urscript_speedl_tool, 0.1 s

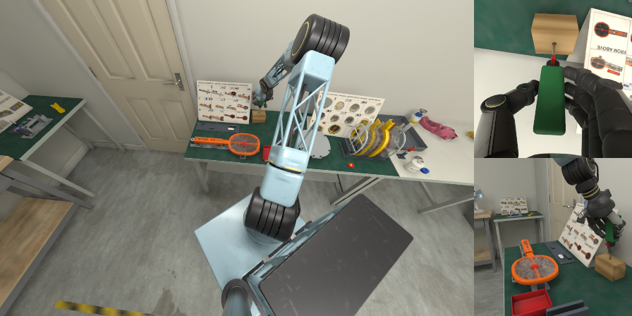R 177 714 1019, -1 81 58, -100 0 -3, 36, tips 0 -33 175, 30 24 178, 0 26 178, -30 22 178. Camera 912, 0 82 57, 100 0 0

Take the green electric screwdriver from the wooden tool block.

speedl(in_tool([-0.070, 0.006, -0.105, -0.02, 0.00, -0.03]), a=5)
rq_move(220)
set_thumb([0.000, 0.000, 0.000])
set_index([0.000, 0.000, 0.000])
set_middle([0.000, 0.000, 0.000])
set_ring([0.000, 0.000, 0.000])
